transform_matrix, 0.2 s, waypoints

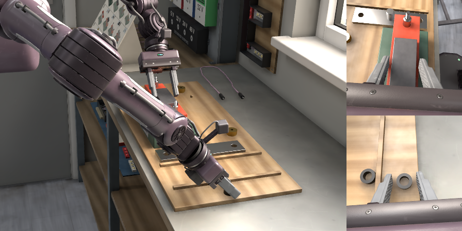R 528 -321 28, 68 4 -74, 6 -100 0, 42. L 481 51 121, 1 -66 -75, -100 -1 0, 52. Base. Camera 60 -1318 698, 28 87 -41, 95 -30 3
right matrix: 0.734 0.056 0.677 0.528 0.041 -0.998 0.039 -0.321 0.678 -0.001 -0.735 0.028; gripper: 0.042
left matrix: 0.005 -1.000 0.006 0.481 -0.749 -0.008 -0.662 0.051 0.662 -0.001 -0.749 0.121; gripper: 0.052
base: 0.000 0.000 0.000

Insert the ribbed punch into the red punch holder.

right matrix: 0.735 0.056 0.676 0.529 0.041 -0.998 0.039 -0.321 0.677 -0.001 -0.736 0.028; gripper: 0.002
left matrix: 0.008 -1.000 0.003 0.480 -0.750 -0.008 -0.661 0.052 0.661 0.003 -0.750 0.120; gripper: 0.059
